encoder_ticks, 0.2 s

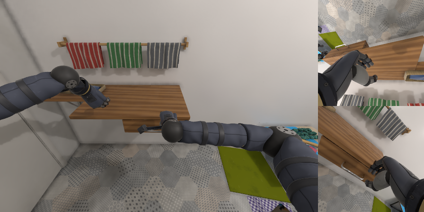R joints 81 26 -88 112 22 -86 85, 587 -23 808, 40 1 -92, 92 3 40, 26, tips 15 26 124, 21 67 125, 4 67 125, -12 68 121, -28 70 109. L joints 103 56 -89 99 74 -69 -111, 659 307 935, 94 20 -28, 19 38 91, 34, tips 15 -22 124, 21 -71 126, 4 -71 125, -12 -72 122, -27 -74 109. Torso joints 485. Base. Head 0 33. Camera 139 0 1217, 84 0 -54, 0 -100 0
2971,2342,1051,3323,2293,1074,3021,26,15,26,124,21,67,125,4,67,125,-12,68,121,-28,70,109,3216,2688,1039,3170,2895,1265,785,34,15,-22,124,21,-71,126,4,-71,125,-12,-72,122,-27,-74,109,485,0,0,2048,2049,2423

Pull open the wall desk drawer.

2955,2301,1039,3283,2255,1070,3037,26,15,27,124,21,67,125,4,67,125,-12,68,121,-28,70,109,3221,2679,1035,3157,2918,1249,669,34,15,-22,124,21,-71,126,4,-71,125,-12,-72,122,-27,-74,109,485,0,0,2048,2048,2423
